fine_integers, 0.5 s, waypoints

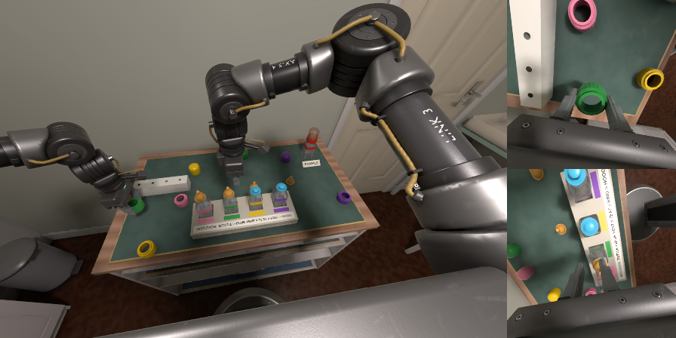R 475 -3 210, 0 0 -100, -100 2 0, 28. L 492 370 99, 1 0 -100, -100 1 -1, 50. Base. Camera 126 -9 638, 66 -9 -74, -14 -99 0
47540,-260,21000,21985,-22417,36,2765,49189,36981,9914,-22065,22344,-121,4973,0,0,0

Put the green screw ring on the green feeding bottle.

54308,-16015,13352,21972,-22418,12,2765,47787,20210,21044,-22066,22340,-60,4460,0,0,2
